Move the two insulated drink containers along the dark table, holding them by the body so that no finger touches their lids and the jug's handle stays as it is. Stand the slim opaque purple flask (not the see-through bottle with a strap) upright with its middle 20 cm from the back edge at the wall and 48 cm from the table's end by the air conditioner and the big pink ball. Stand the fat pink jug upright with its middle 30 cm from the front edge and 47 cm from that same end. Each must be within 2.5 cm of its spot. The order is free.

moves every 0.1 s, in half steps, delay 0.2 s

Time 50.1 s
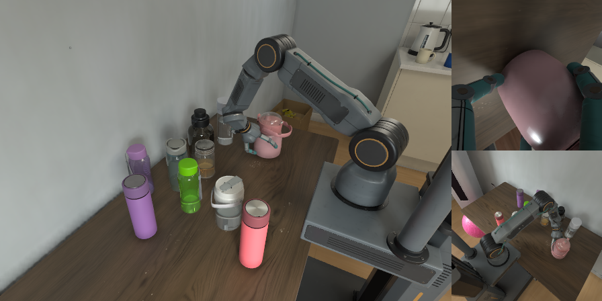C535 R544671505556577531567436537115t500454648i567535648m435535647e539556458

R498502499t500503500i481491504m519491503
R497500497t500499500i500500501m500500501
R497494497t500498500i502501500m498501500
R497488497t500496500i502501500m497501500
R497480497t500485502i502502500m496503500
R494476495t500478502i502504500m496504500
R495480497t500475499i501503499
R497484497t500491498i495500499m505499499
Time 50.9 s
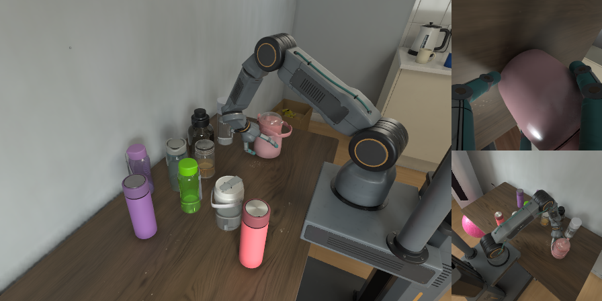C535 R543668504556577531567436537136t500435650i571539647m429539647e539554457

R500496500t500510497i490496499m511495499
R502506499t500512498i491495499
R504514501t500507499i502502500m498502500
R504518501t500501500
R504522501t500501500
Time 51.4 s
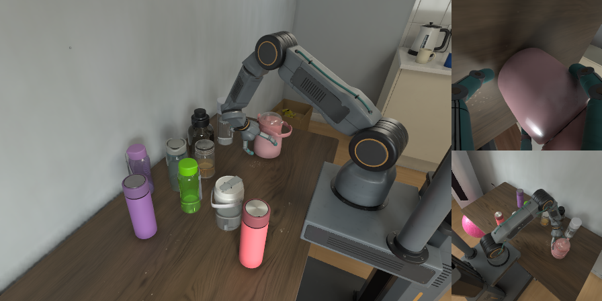C535 R543668504556577531567436537127t500439647i567538645m434537646e539554457

R504520501t500502500
R502514501t500503500
Rt500502500
hold
hold
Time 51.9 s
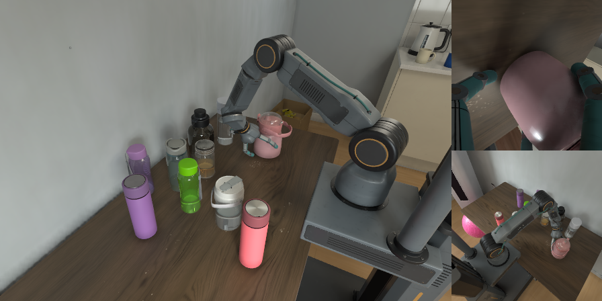C535 R543672505556577531567436538127t500444647i569540647m432539647e538556458

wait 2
Rt500490501i495497502m505498502
Rt500499501i484491504m516491504
Rt500509501i471483505m528484504
Rt500516500i464480504m536480503
Ri464481503
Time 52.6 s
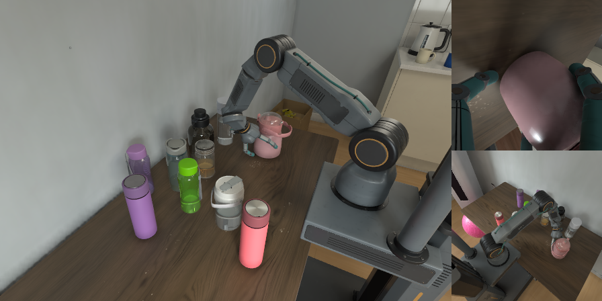C535 R543672505556577531567436537121t500446647i566537648m435536648e539556458

hold
Rm536483502
hold
Ri464483502
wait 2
R499500498
R499496498
R499492498
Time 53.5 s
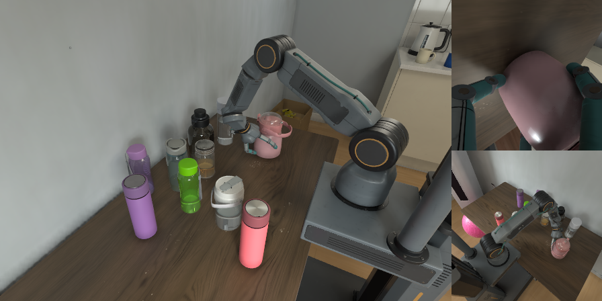C535 R544671505556577531567436537112t500456648i565534648m435534648e538556458

R499486498i464485502m537485502
R499480498m536487502
R499472498t500507499i465489503m536489502
R500464500i465491502m536492502
R502458499i465494502m537493502
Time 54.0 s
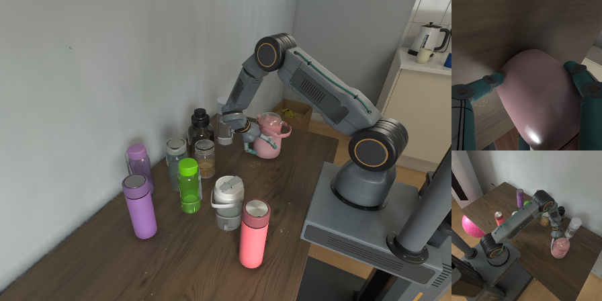C535 R543669505556577531567436538110t500453648i565527649m435528649e539554457

R502454499
R499450498t500507499i464495502
R499460496
Rm538493502
hold
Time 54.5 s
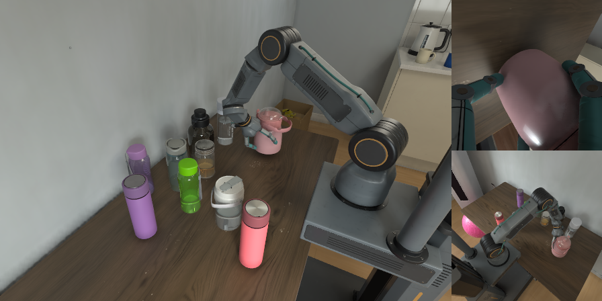C535 R543662505555577531568437538110t500453648i565527649m435528649e542548455

hold
hold
R501478498502496499500t500506500i463496502
R503458497502492499500t500506499
R505430494502486501500m539493501
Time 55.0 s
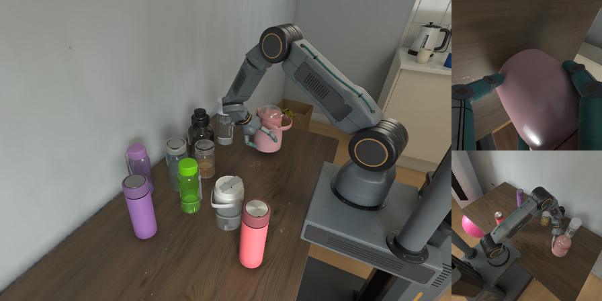C535 R543661505555577531567437538110t500453648i565527649m435528649e542547455

R506408494501482502500
R508386491501478502500t500506500
R510370491501474502500t500505500
R511358488500470500500i462496502
R511354488498466501500
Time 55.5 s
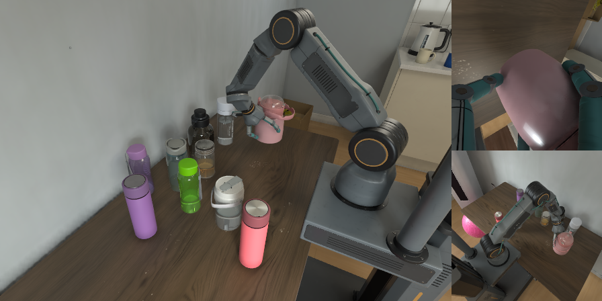C535 R544644504549579538564438546110t500452648i565528649m435528649e550533447

R510352486498464501500i462497501
R510352484499464502500m538494501
R503358470501462502500
R494366452501462502500
R480388422500460500500
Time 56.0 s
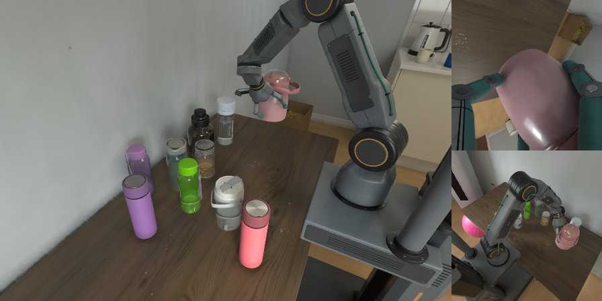C535 R546613501535580548550441563110t500453648i565528649m435528649e566513432

R470412401499458498500t500504499
R460444383499456498500i461497501m539495501
R455468374501456498500t500504500
R452486370502458499500
R452494370502458499500
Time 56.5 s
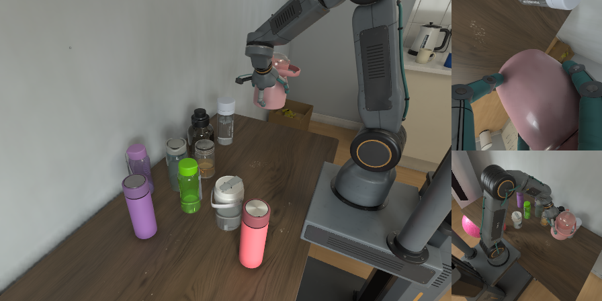C535 R538599480520581556529441575111t500452648i565528649m435528649e580504413

R450496371500460500500
R450496371500462500500
R450496371500462500500t500503499
R451496373500462500500i461498501
R451498373500460500500t500503500
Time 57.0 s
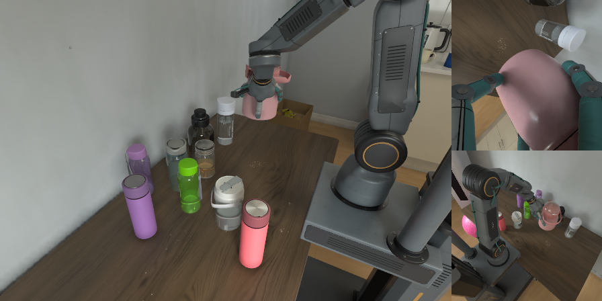C535 R528599455504581559508441580111t500452648i565528649m435528649e586501403

R451496375500460500500m539496501
R451498375500460500500t500503500
R449496375500462500500
R449496375500464500500
R448496376500466500500t500502500
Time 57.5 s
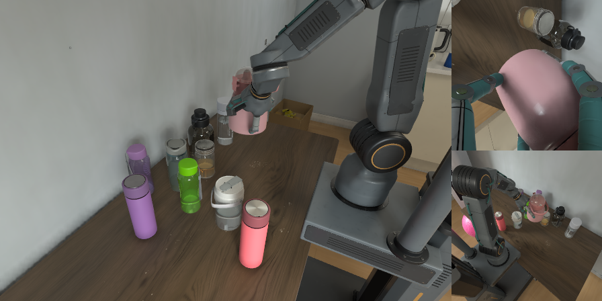C535 R518599430488581558486441579111t500452648i565528649m435528649e588500397

R448496376500466500500
R448496376500466500500i461499501
R446496376500468500500
R446496378501468502500m540497501
R446496378501470502500
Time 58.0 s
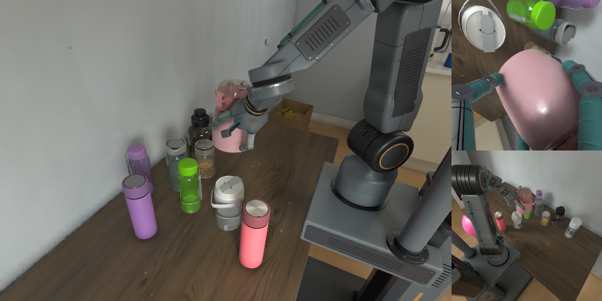C535 R508599408477581554469441575111t500452648i565528649m435528649e584501391

R446496378501472502500
R446496378500472500500
R444496379500474500500t500501500
R444502379501478502500
R445510381501482502500
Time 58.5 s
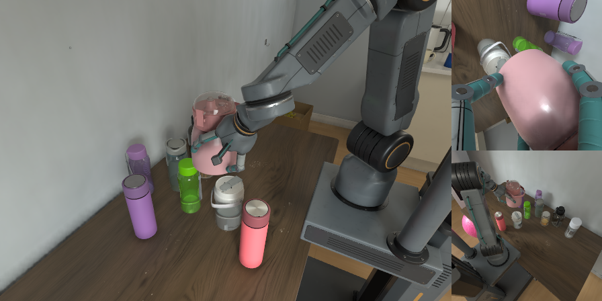C535 R497600383467581548455442567111t500452648i565528649m435528649e576504383

R447534389501484502500
R453558401501486502500
R465588427501488502500
R476610449i461500501m540498501
R488626474
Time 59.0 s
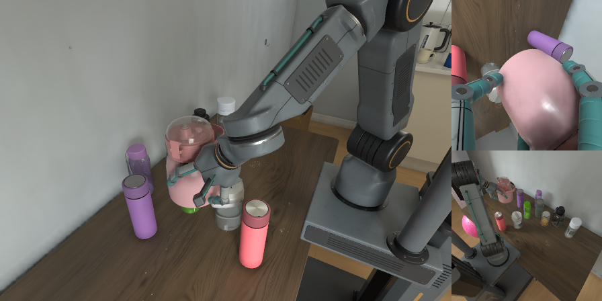C535 R486610361462581544447442562111t500452648i565528649m435528649e564512370

R496632487501500502500
R501636496501504502500t499500500
R502634499501506502500
R502634499501508502500
R500632500501510502500
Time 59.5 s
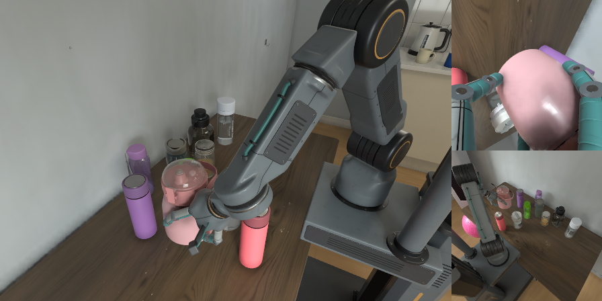C535 R484635358462581544448442562111t500451648i565528649m435528649e550524360

R499624498501510502500
R499612498501512502500
R500590500501510502500
R502566499501508502500m541499501
R502538499t499500500
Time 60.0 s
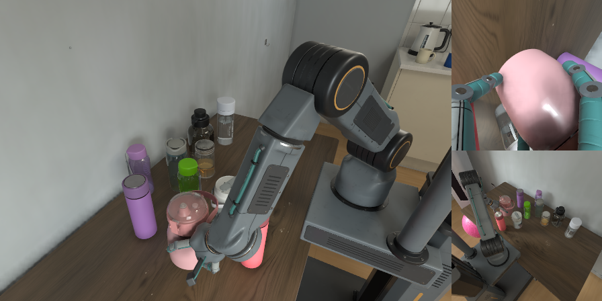C535 R484662358465581547453442566111t500451648i565528649m435528649e538541351

R502516499t499500500
Rt499500500
hold
hold
hold
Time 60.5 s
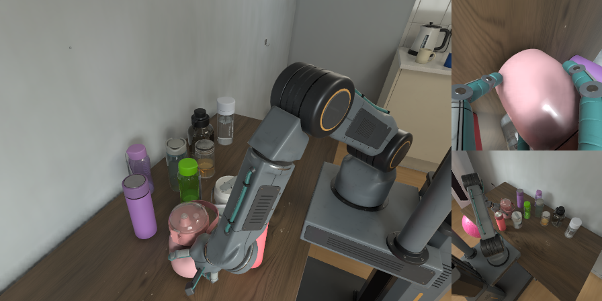C535 R484666357466581547454442567112t500451648i565528649m435529649e535545349

hold
R502492501503500503500
hold
R502492501
Rt499500501
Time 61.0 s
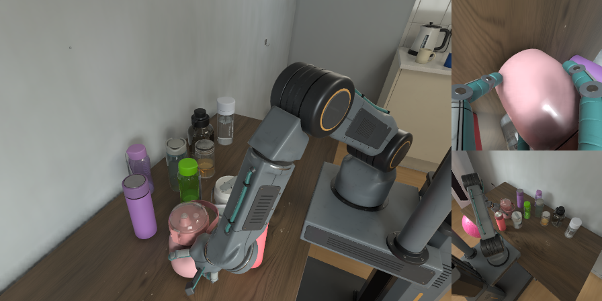C535 R484666358465581547454441567112t500451648i565528649m435528649e535545349

Rt499500501m541500501
Rt499501500i462500501
Rt499501500
Rt499501500m541499501
R502496501503498503500t499501500
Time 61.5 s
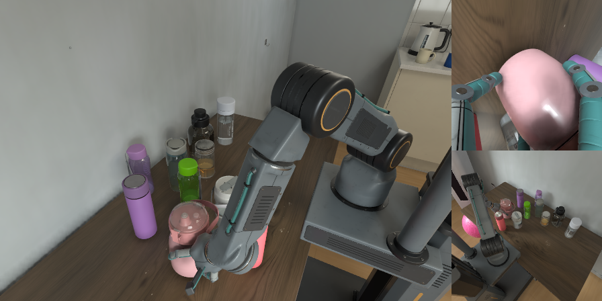C535 R484666358465581547454441567112t500450648i565529649m435529649e536545349

R502500501507498504500t499501500
R502504499509496503500t499501500
R502504499509494503500t499501500
R504504499509494503500t499501500
R504504501509494503500t499501500
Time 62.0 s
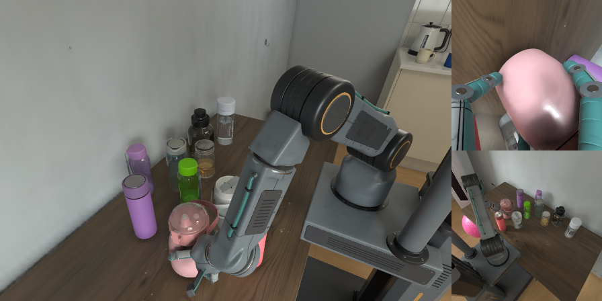C535 R484667358463579549454439564112t500450648i565529649m435529649e535547348

R504504499t499501500
R502502499t499501500
R502502499t499501500
R502500501502500501500t499501500
R502502501t499501500
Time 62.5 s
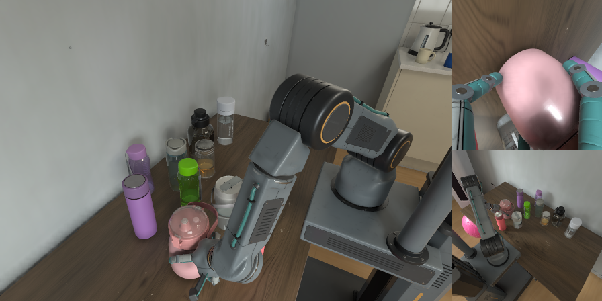C535 R484669358461577551453436561112t500450648i565529649m435529649e535549346

R502500501t499501500
R502500501t499501500
R502500499t499501500
R502502499t499501500
R502494499t499501500
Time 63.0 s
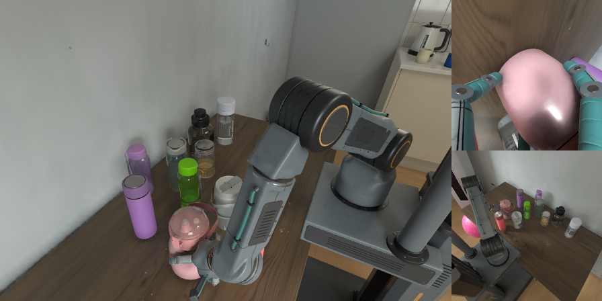C535 R484670358461577551453436561113t500450648i565530649m435529649e534550346

Rt499501500m541499501
Rt499501500i462497502
Rt499501500
Rt499501500i462497502
Rt499501500
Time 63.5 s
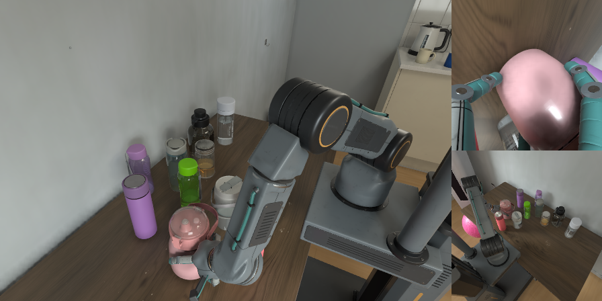C535 R484670358461577551453436561113t500450648i565531649m435530649e535550345

Rt499501500
Rt499501500
R501500502500500500500t499501500i472493503m531495502
Ri491499502m509498502
R502498499t500499500i501501500m499501500
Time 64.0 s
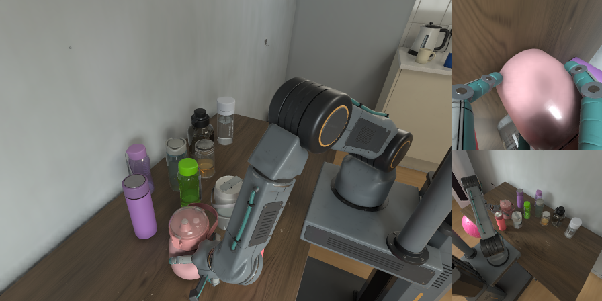C535 R484670358462577551453436561113t500450648i566530648m435530649e534550346

R503494497t500497500i503502500m498502500
R505490496t500494501m498502501
R506484494500502500500t500477501i502506500m497506500
R508482493t500476500i502507499m498509499
R508482493t500481498
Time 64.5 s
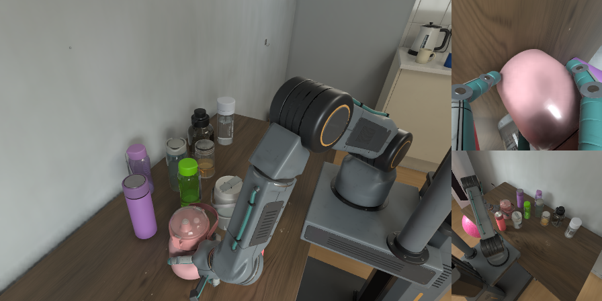C535 R484669357462577551453436561132t500435650i570535648m430534649e535550345

R508484493501502502500t500490498i500503499
R512490486t500495498i500502499m500501499
R518492478t500497499m500501499
R528492462
R538486453
